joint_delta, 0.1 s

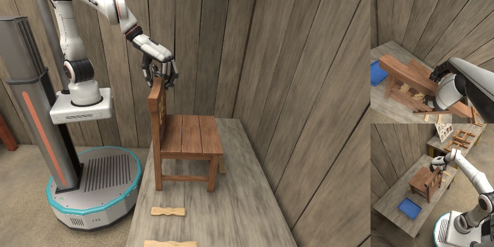R joints 57 -6 110 14 58 -69, 416 -365 494, -1 0 -100, 95 -30 -1, 43, tips 21 34 177, 34 99 178, 9 99 178, -14 57 94, -30 55 85. Torso joints 426. Base. Camera 283 -1116 780, 27 80 -53, 95 -30 4

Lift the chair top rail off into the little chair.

R500499500500500501498t500502500i500500500m500498500r500500500l500500500 B500500500
